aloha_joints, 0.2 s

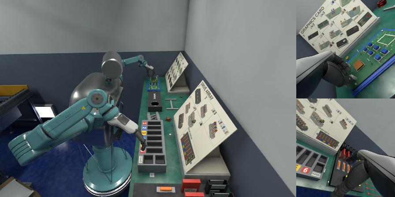R joints 84 119 -22 134 106 -88 47, 339 -419 241, 0 0 -100, 94 -35 0, 96, tips 15 -12 123, 21 106 124, 4 106 125. L joints 103 108 -82 73 113 -61 -40, 389 707 69, 4 2 -100, -100 -1 -4, 13, tips 15 -32 125, 24 -60 125, 6 -60 126. Torso joints 135. Base. Camera 440 -841 701, -5 86 -52, 100 4 -3
[1.792, 1.879, -1.426, 1.277, 1.977, -1.068, -0.691, 0.13, 0.015, -0.032, 0.125, 0.024, -0.060, 0.125, 0.006, -0.060, 0.126, 1.474, 2.072, -0.378, 2.342, 1.846, -1.541, 0.813, 1.00, 0.015, -0.012, 0.123, 0.021, 0.106, 0.124, 0.004, 0.106, 0.125, 0.135, 0.000, 0.000, 0.000]

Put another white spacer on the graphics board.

[1.776, 1.897, -1.368, 1.355, 1.935, -1.086, -0.607, 0.23, 0.015, -0.028, 0.125, 0.024, -0.065, 0.125, 0.006, -0.066, 0.125, 1.475, 2.072, -0.379, 2.342, 1.847, -1.541, 0.813, 1.00, 0.015, -0.012, 0.123, 0.021, 0.106, 0.124, 0.004, 0.106, 0.125, 0.135, 0.000, 0.000, 0.000]
